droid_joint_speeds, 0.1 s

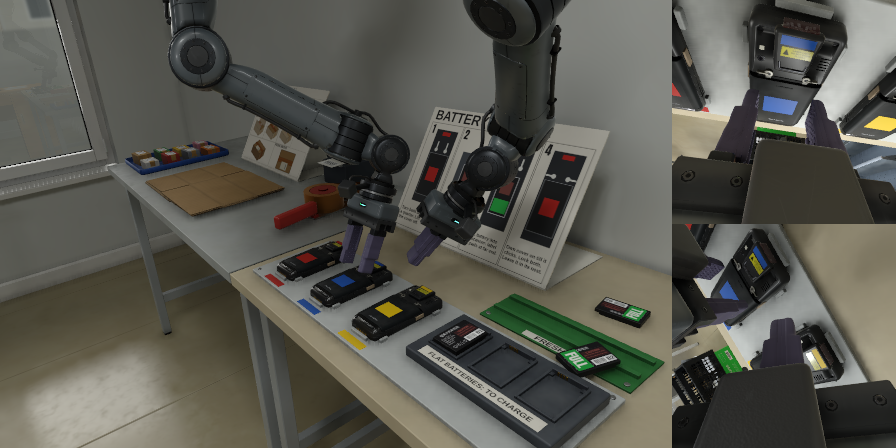R joints 39 11 -91 47 -59 7 48, 279 -33 71, -46 39 -80, 80 -22 -56, 0. L joints -12 -9 -18 71 -5 -85 35, 196 41 52, -42 -8 -91, 20 -98 0, 46. Torso joints 727. Base. Camera -158 -709 489, 36 85 -40, 90 -42 -8

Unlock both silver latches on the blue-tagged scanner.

[0.00, 0.00, 0.00, 0.00, 0.00, 0.00, 0.00, 1.00, 0.04, 0.01, -0.01, -0.11, -0.01, 0.07, -0.02, 0.50, 0.000, 0.000, 0.000, 0.00]
